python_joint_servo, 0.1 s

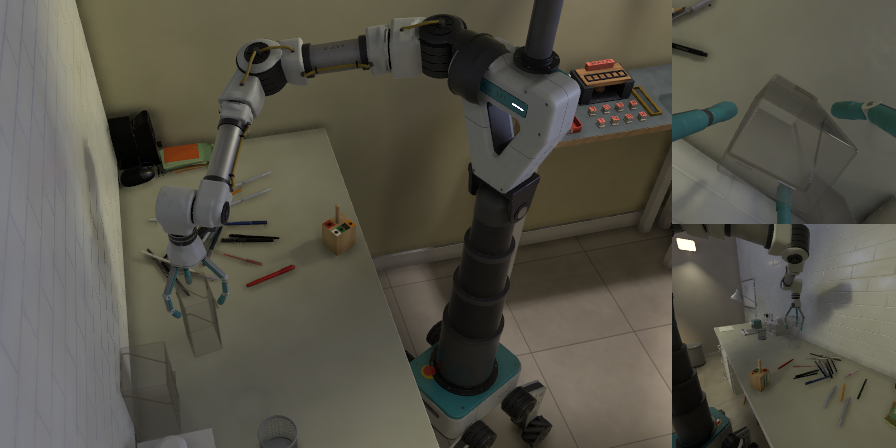R joints 79 46 -99 84 84 -72 -34, 632 -318 167, 0 1 -100, 28 96 1, 98, tips 0 -55 200, 48 28 199, -48 28 199. Torso joints 495. Base. Camera 1093 722 1554, -44 -53 -72, -77 64 0
arm.servo_j([1.380, 0.797, -1.734, 1.463, 1.460, -1.253, -0.587])
arm.gripper.move(0.098)
arm.move_thumb(0.000, -0.055, 0.200)
arm.move_index(0.048, 0.028, 0.199)
arm.move_middle(-0.048, 0.028, 0.199)
torso.move(0.495)
base.move(0.000, 0.000, 0.000)

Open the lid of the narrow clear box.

arm.servo_j([1.418, 0.817, -1.715, 1.498, 1.477, -1.303, -0.580])
